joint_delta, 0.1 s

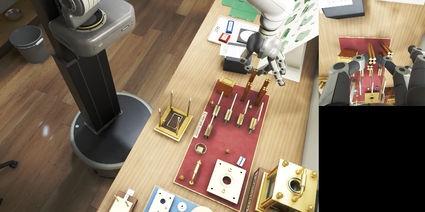R joints -12 49 28 82 -44 59 15, 634 331 152, 8 3 -100, 95 29 9, 10, tips 0 -18 175, 30 96 175, 0 16 177, -30 103 173. Torso joints 871. Base. Camera 799 -410 885, -38 41 -83, 75 66 -1

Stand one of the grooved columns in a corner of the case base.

R504487504505502509489490t500522490i500499500m500467482r500505497 B500500500
